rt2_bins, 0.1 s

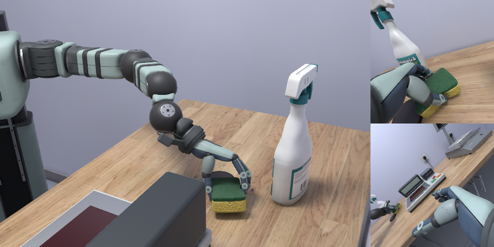R 506 -21 148, 1 99 -13, 98 -4 -21, 81, tips 13 -10 103, 18 89 104, 3 90 105, -11 90 102. L 665 551 33, 54 2 -84, -28 -94 -21, 49, tips 14 -7 105, 18 -68 106, 3 -68 105, -11 -66 103. Camera 1254 307 483, -87 24 -42, 27 96 -3

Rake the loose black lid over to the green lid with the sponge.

0 128 128 128 128 128 128 0 128 128 128 128 128 128 128 128 128 128 128 128 115 131 128 128 130 128 149 128 128 128 128 128 128 128 128 128 128 128 128
